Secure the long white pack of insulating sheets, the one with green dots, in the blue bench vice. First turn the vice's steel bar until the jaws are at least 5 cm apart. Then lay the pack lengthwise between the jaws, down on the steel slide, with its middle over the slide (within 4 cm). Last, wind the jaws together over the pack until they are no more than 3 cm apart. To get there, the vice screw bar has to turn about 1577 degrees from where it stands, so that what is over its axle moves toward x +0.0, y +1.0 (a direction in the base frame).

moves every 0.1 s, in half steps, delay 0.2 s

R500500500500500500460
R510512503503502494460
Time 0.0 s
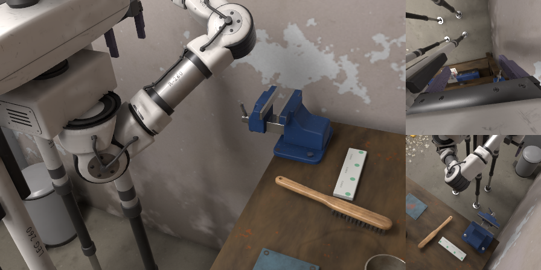C536 R441606497501600500546500589110e506581446

R523530509508506487460
R540554514511508479460
R558576516510508471460
R568588518507506467460
R574590517503502466460
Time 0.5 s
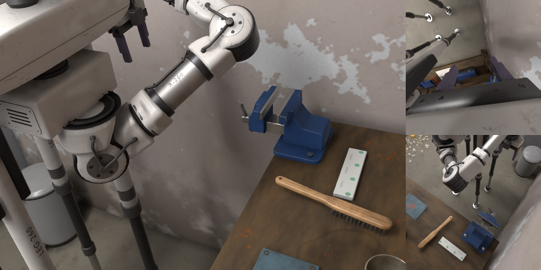C536 R447614499512599505549490587067e508581443

R576586517497498467460e508516501
R576584517490496468469
R578582519486494470500
R582580522482492469500
R584576522476490468500
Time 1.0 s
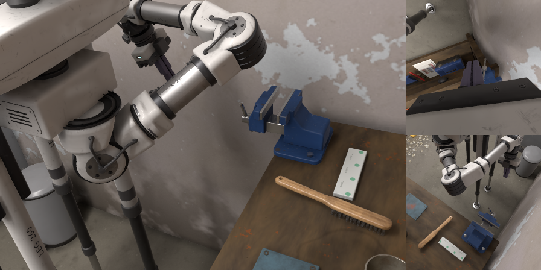C536 R469639504542591501543479588000e510585443

R584570522474490468500
R583562524472490470500
R581556524470490471500
R580546521468490471500
R574538517468490471500
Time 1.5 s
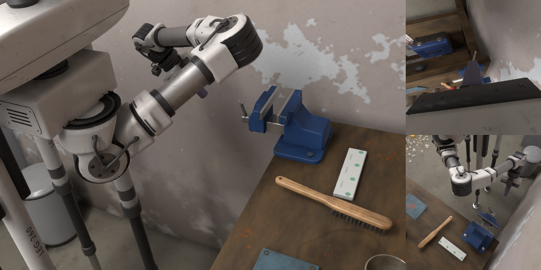C536 R489656509563576487532490594000e509588450

R567528512468492471500
R560518506467492473500
R546508503473494478500
R531502498480496483500
R517500496489498490500
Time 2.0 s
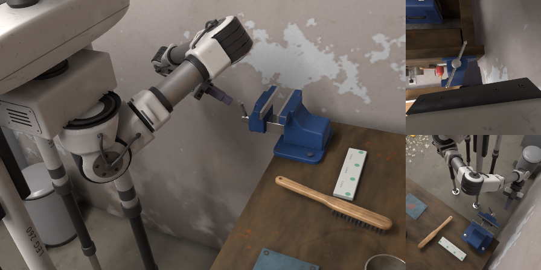C536 R507664512581553473524512596000e504592460

hold
hold
R500500500500500500500
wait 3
R522496489
R546492478
R557494472
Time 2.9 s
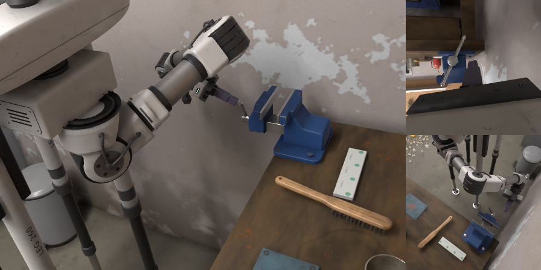C536 R510664511584546471524517596000e503593463

R552498473
R539506481
R526518490
R508548489498500500500
R493572479
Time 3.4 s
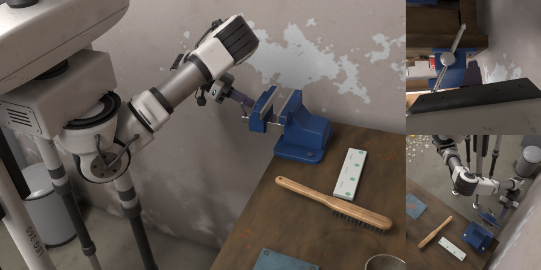C536 R522664505584546471524517596000e507590454

R475576450
R458556423
R449514404
R447476402e515476454
R463430422
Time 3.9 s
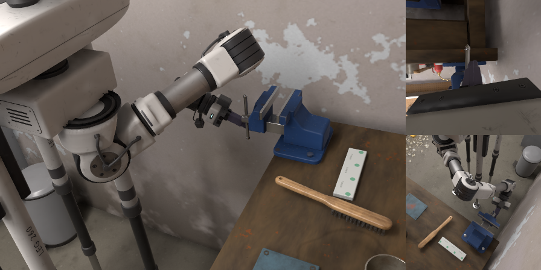C536 R517677495585545472523516596000e510597454

R485394464500504500500
R510390516
R530406559
R544448589
R546498600
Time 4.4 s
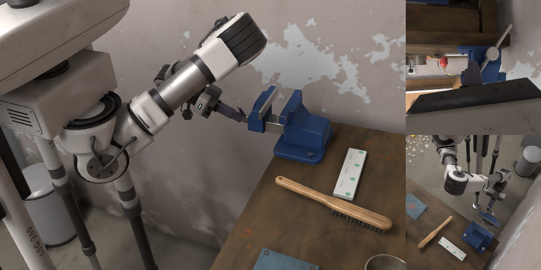C536 R512659486584546471524518595000e510585444

R539556584
R526590560
R501608510
R478602467
R458572427
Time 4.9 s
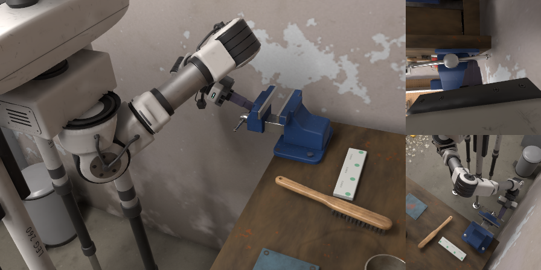C536 R521667504584545469526518595000e508592454

R447536406e507486479
R452472408e495440467
R459428417
R484396459e494428445
R507392509e490442456
